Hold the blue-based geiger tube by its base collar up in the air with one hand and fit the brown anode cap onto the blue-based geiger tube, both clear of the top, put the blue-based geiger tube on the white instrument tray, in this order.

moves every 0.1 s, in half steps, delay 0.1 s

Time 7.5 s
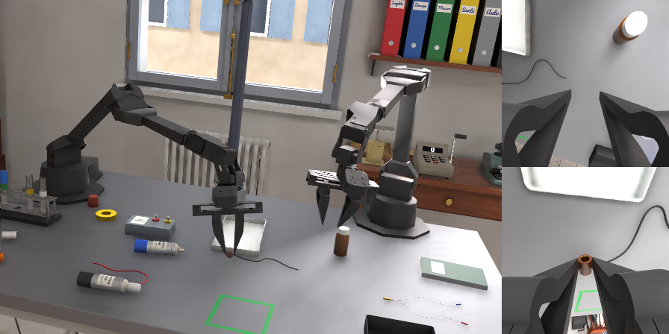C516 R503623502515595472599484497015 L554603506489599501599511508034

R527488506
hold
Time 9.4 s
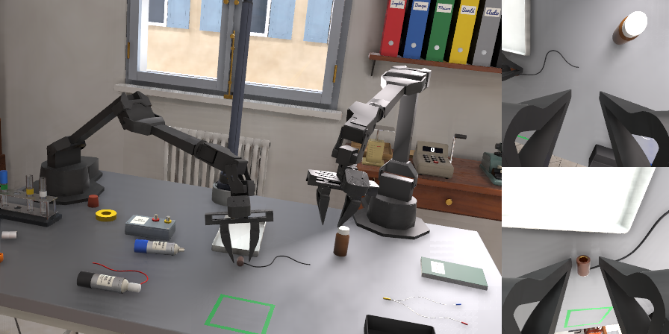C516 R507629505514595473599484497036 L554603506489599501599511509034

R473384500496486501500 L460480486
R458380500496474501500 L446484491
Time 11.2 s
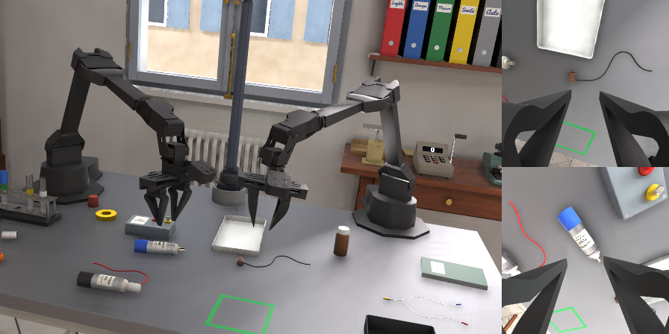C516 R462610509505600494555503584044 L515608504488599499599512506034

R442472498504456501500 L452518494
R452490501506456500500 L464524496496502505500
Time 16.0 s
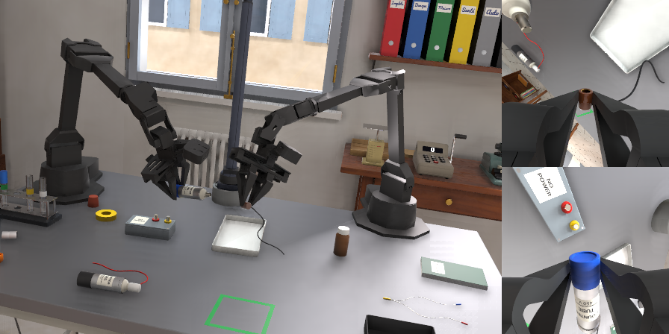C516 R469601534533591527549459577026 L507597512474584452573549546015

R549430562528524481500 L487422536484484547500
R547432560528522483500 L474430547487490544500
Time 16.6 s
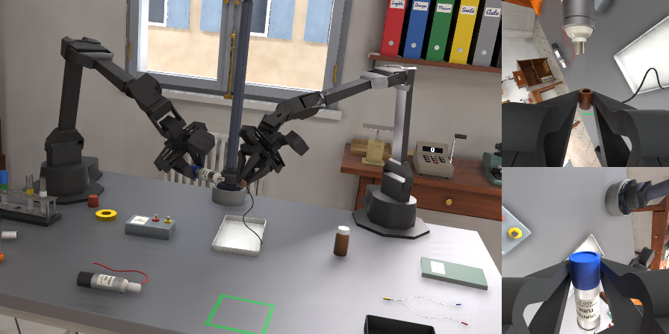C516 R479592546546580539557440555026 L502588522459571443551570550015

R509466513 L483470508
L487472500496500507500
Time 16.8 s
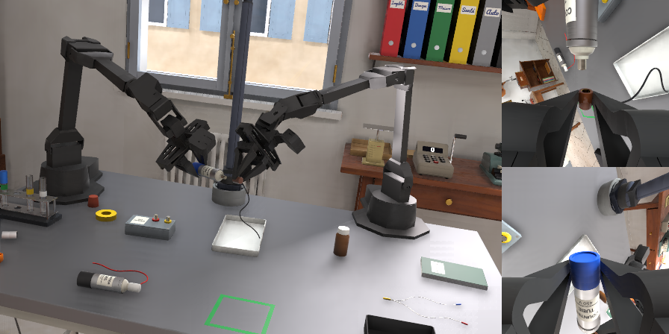C516 R480592547548578541558437553026 L501588524458570442551571549015

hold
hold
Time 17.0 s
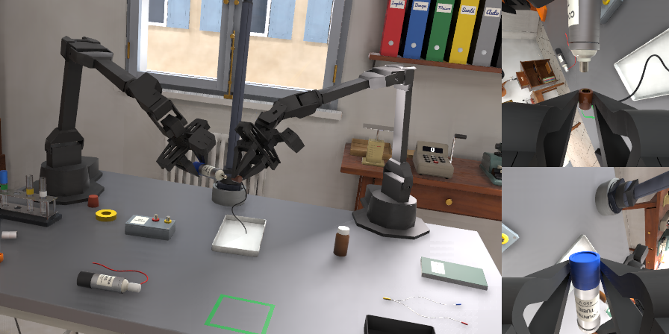C516 R480591548548578541558437552026 L501587524458570442550571549015

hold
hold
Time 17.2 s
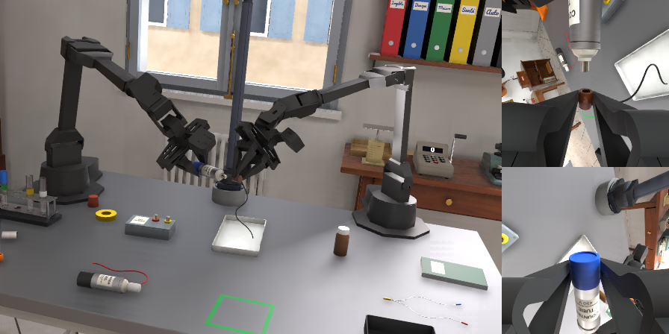C516 R480591548548578541558437552026 L501587523458570442550571549015

hold
hold
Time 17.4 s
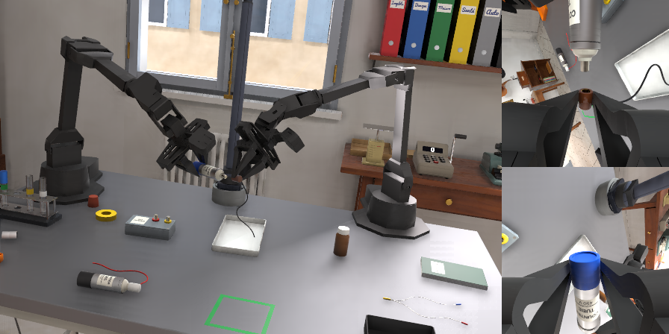C516 R480591548548578541558437552026 L501587523458570442550571549015

hold
hold
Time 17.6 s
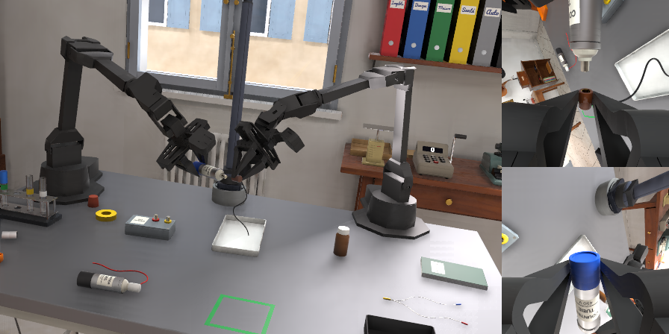C516 R480591548548578541558437552026 L501587523458570442550571549015

hold
hold
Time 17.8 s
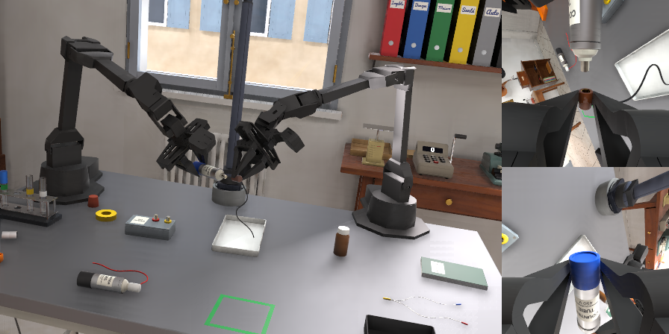C516 R480591548548578541558437552026 L501587523458570442550571549015

hold
hold
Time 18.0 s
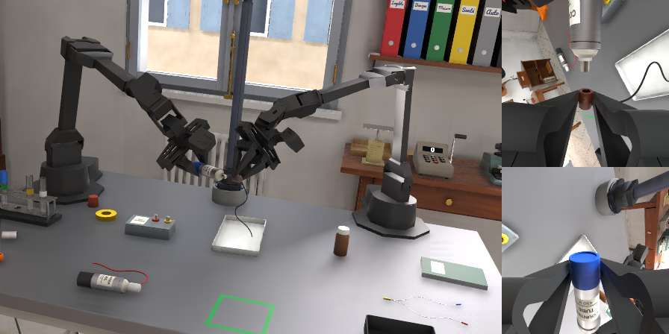C516 R480591548548578541558437552026 L501587523458570442550571549015

hold
hold
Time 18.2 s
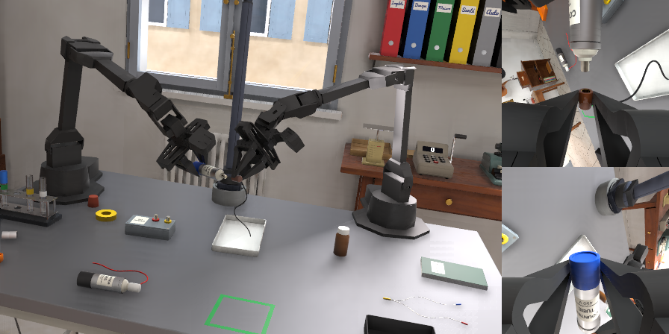C516 R480591548548578541558437552026 L501587523458570442550571549015

hold
L482480503500500508500
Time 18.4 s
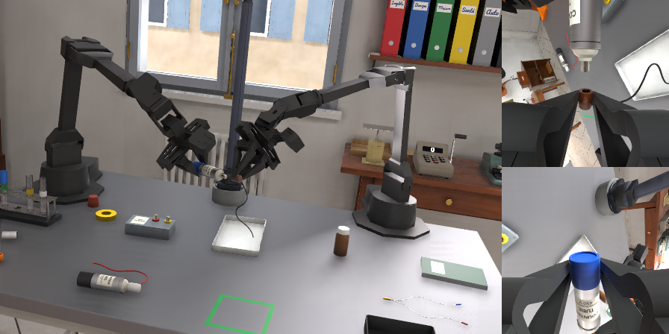C516 R480591548548578541558437552026 L501587523458570442550571549015

L476482505503500511500
L471482506504498514500
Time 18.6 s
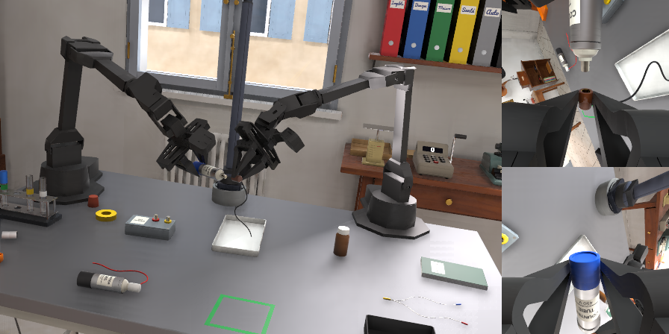C516 R480591548548578541558437552026 L501587523458570442550571549015

L471482508504498514500
hold
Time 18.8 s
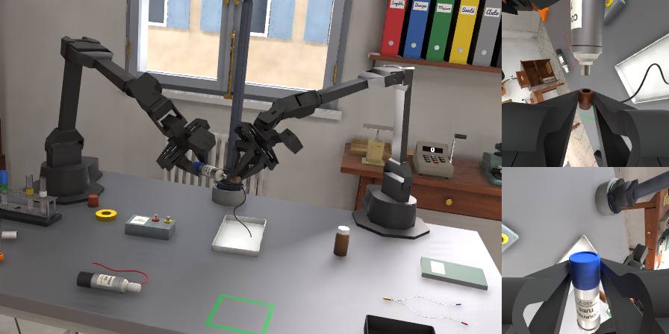C516 R480591548548578541558437552026 L499588524457570443548571551015

L480478505
hold
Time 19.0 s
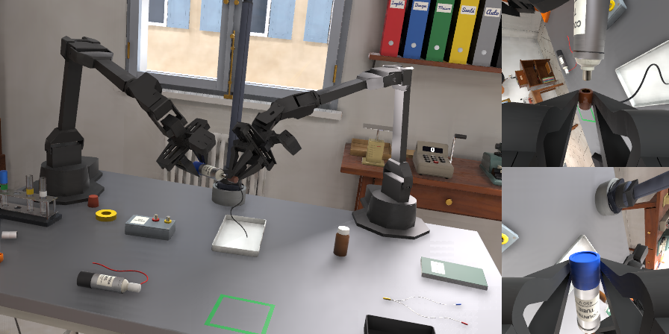C516 R480591548548578541558437552026 L498588524457570443547571552015

hold
hold
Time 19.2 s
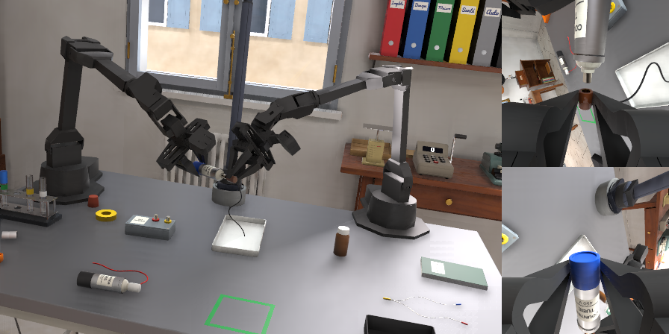C516 R480591548548578541558437552026 L498588524457570443547571552015

hold
hold
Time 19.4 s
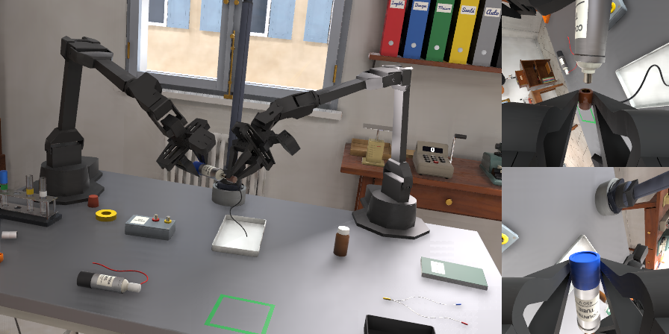C516 R480591548548578541558437552026 L498588524457570443547571552015

hold
hold
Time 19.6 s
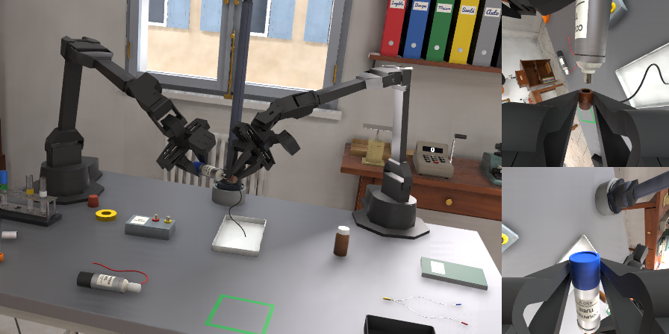C516 R480591548548578541558437552026 L498588524457570443547571552015

hold
hold
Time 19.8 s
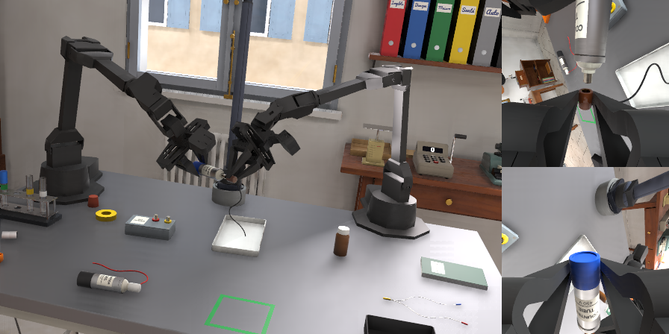C516 R480591548548578541558437552026 L498588524457570443547571552015

R505472504 L489478503
R506474500495500494500 L488480507499500504500
L487480509
L485480510
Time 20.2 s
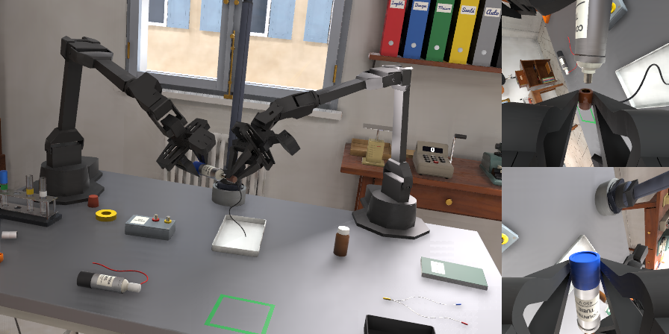C516 R480591548548578541558437552026 L498588525457570443547571553015

hold
hold
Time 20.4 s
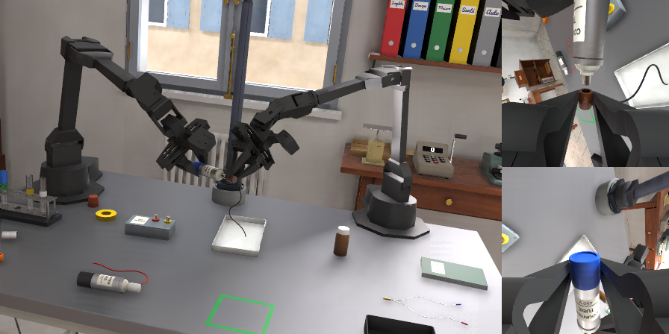C516 R480591548548578541558437552026 L497588525457571443547571553015

hold
hold
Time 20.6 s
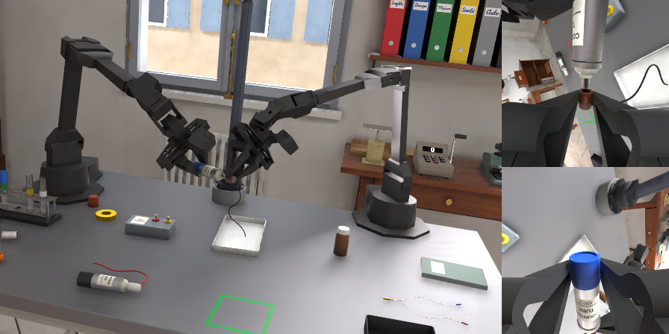C516 R480591548548578541558437552026 L497588526457571443547571553015

hold
L487476500
L483476501496502507500
L482476505
L479476508
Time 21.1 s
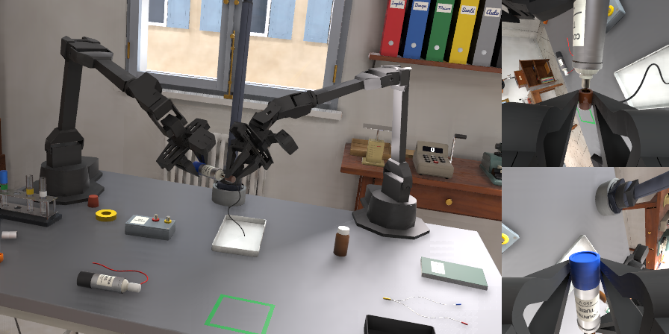C516 R480591548548578541558437552026 L497588526457570443547571552015

hold
L484476506
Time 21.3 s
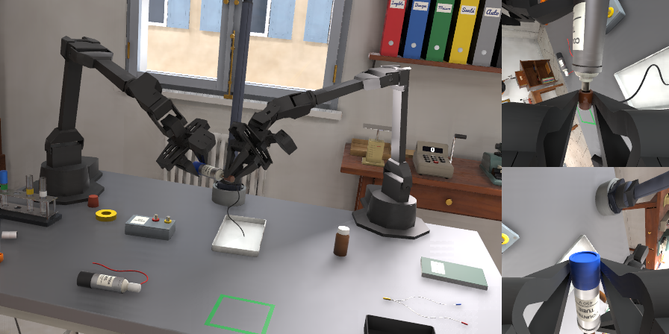C516 R480591548548578541558437552026 L496588526457570443547571552015

hold
hold
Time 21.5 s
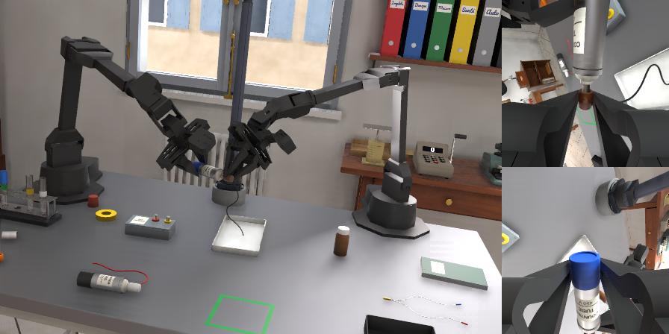C516 R480591548548578541558437552026 L496588526457570443547571552015

hold
R507472498495502494500 L482476513498502506500
R508472494 L474476526498506508500
R507472492 L467478536
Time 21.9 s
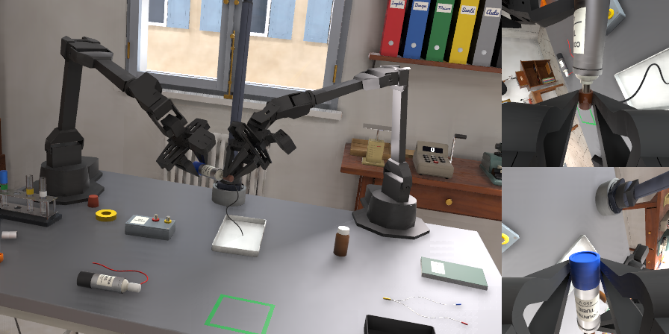C516 R480591548547578541558438552026 L496588527457570443547571552015

R508472488494504492500 L462476543498508508500
L462476543
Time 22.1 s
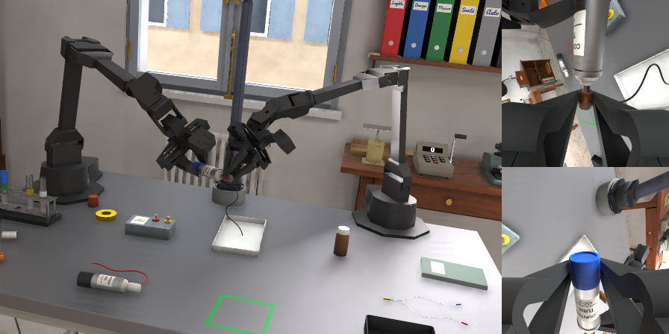C516 R479592548547578541558438552026 L495588527457570443547571552015

hold
hold
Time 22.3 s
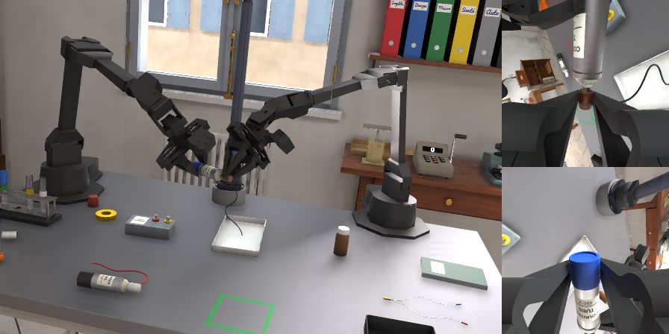C516 R479592548547578540558438552026 L495588527458570442547571552015

hold
R508472479495506490500 L457476556499514510500
R508472473493508490500 L448476572501518511500
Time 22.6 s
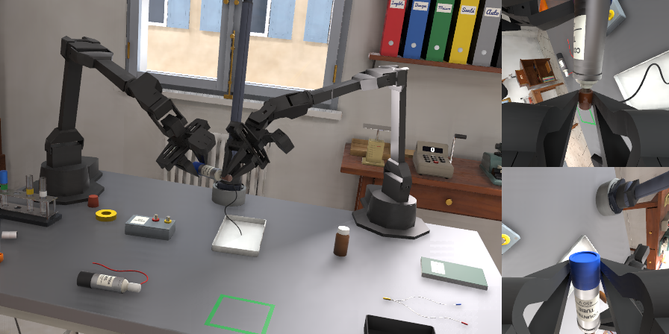C516 R479592548547578540558438552026 L495588527458570442546572552015

R508472465491510489500 L443476581501520511500
R508470459491512489500 L443476583
R506470458
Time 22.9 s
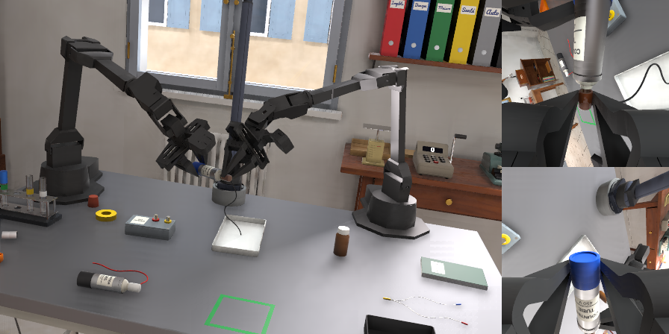C516 R479592547547578540558438552026 L495588527458570442546572552015

R506470458
hold
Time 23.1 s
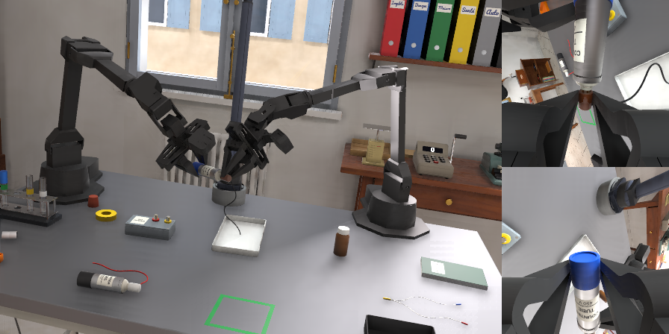C516 R479592547547579540558438552026 L495588527458570442546572552015

hold
hold
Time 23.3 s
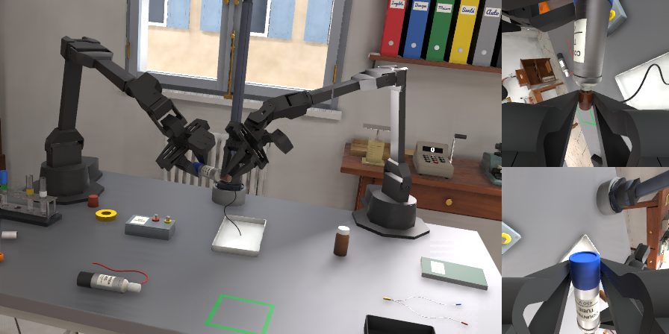C516 R479592547547579540559438552026 L495588527458570442546572552015

R508470459491512489500 L446476584
R507470456491514489500
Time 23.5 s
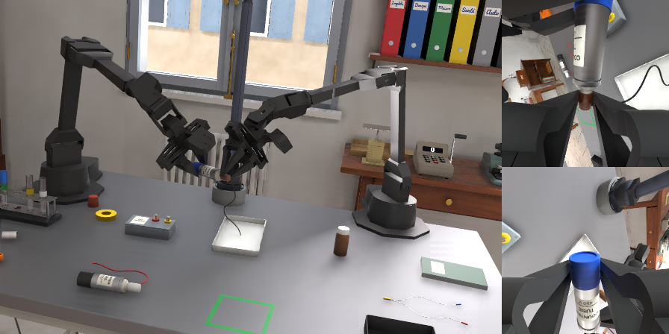C516 R480592547548578540558438552026 L494588528457570442547572552015

R507470454
hold
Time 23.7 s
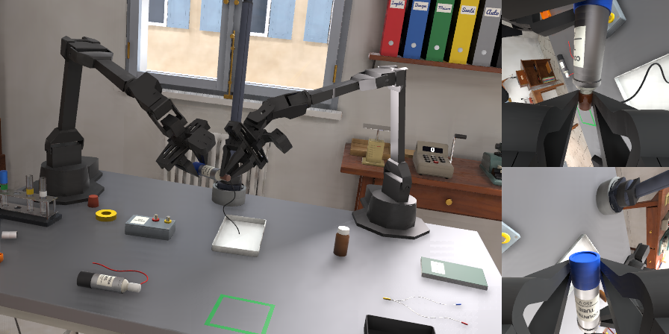C516 R480592547548578540558438552026 L494588528457569442547572552015

hold
hold
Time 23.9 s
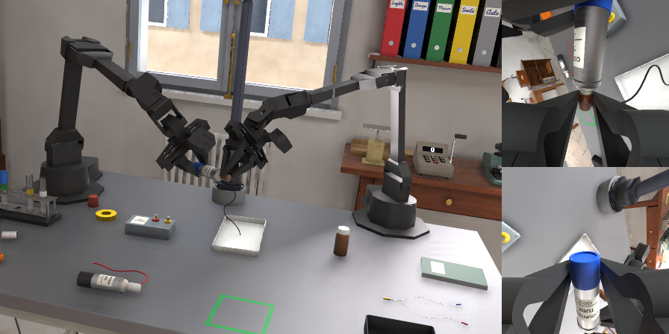C516 R480592547548578539558438553026 L494588528457569442547572552015

hold
hold
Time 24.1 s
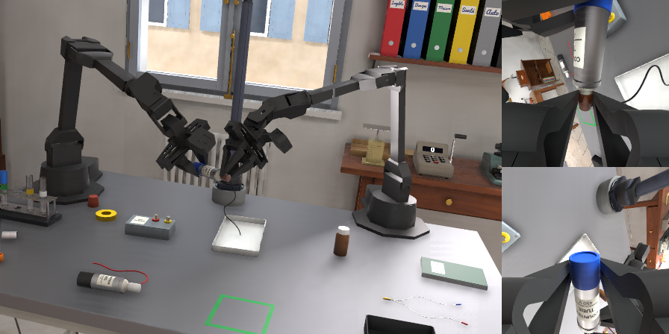C516 R480592547548578539558438553026 L494588528458570442547572552015

R505472468493510490500 L465478550502512509500
R504474478494506492500 L481480522500504506500
R505476491495502494500 L498482491499496504500
R504476501497500495500 L512482466497490503500
R503478503497498495500 L516482461498490501500
L516482459498490501500
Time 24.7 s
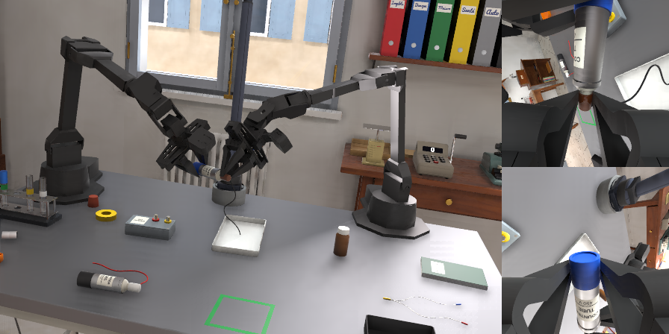C516 R480592547548578539558438553026 L494588528458570442546572552015

hold
hold
R504478501 L510484474498494501500
